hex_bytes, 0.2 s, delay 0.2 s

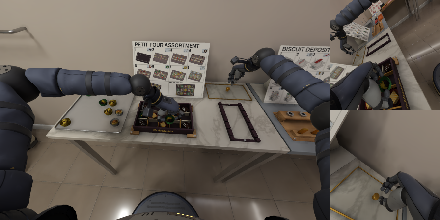R 404 408 596, 0 100 1, 7 -1 100, 14, tips 15 32 124, 24 62 125, 7 61 125, -10 40 66, -21 39 59. L 22 426 319, 0 100 0, -99 0 -15, 24, tips 17 -20 106, 16 -74 107, 6 -45 65, -10 -43 57, -22 -41 52. Base. Head 2 48. Camera 485, 0 74 67, 100 0 0

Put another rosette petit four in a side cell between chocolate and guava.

800800800800800800DA98008008008008008008008008008008008008008008007FF7EF869803801808E83800800800800800800800800800800800800800800800800800800800800
